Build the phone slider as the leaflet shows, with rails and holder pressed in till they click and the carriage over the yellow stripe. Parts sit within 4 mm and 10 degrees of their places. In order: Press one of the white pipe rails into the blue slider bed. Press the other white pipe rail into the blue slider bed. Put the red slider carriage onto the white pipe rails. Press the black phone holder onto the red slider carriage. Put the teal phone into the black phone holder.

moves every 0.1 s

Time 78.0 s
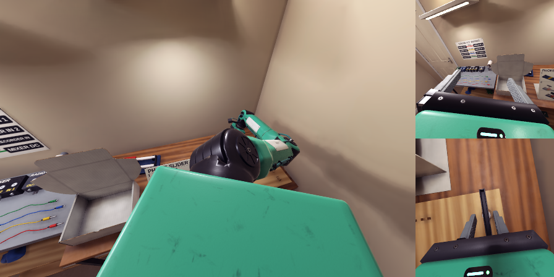C545 R537680420460591487469500595040e574609338 L380549201443528577580539546110e420609103 E422545

hold
hold
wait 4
R500499498
hold
R501499499
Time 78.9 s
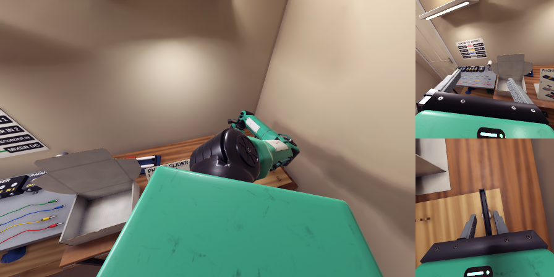C545 R537681420460591487469500595040e574609337 L380549201442528577580539546110e420609103 E422545

hold
R500501499
R500510500
R501518500
R501519500
R500516499
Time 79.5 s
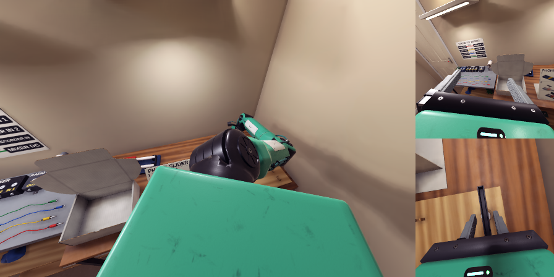C545 R537687420460591487469500595040e572611339 L380549201443528577580539546110e420609103 E422545

R501511499
R501506499
R501502498
hold
R501499499500500499460
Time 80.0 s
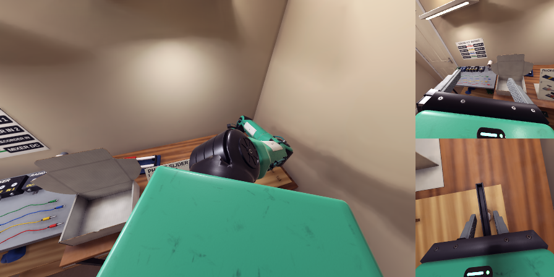C545 R537691420460591487469500595040e570613339 L380549201442528577580539546110e420609103 E422545

hold
hold
hold
R501497499
R501492499
